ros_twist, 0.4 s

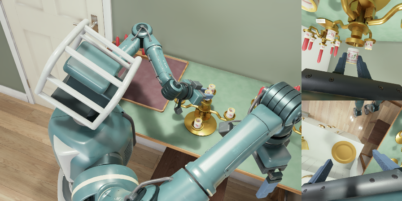R 372 -305 473, 0 0 -100, 0 100 0, 110. L 504 206 195, 85 25 -46, -28 96 0, 27. Base. Camera 58 -603 1040, 17 68 -71, 98 -20 4

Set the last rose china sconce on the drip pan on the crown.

right_twist: {linear: {x: 0.000, y: 0.000, z: 0.000}, angular: {x: 0.00, y: 0.00, z: 0.00}}
right_gripper: {position: 0.110}
left_twist: {linear: {x: -0.001, y: -0.001, z: -0.035}, angular: {x: 0.00, y: 0.00, z: 0.00}}
left_gripper: {position: 0.000}
cmd_vel: {linear: {x: 0.000, y: 0.000}, angular: {z: 0.000}}
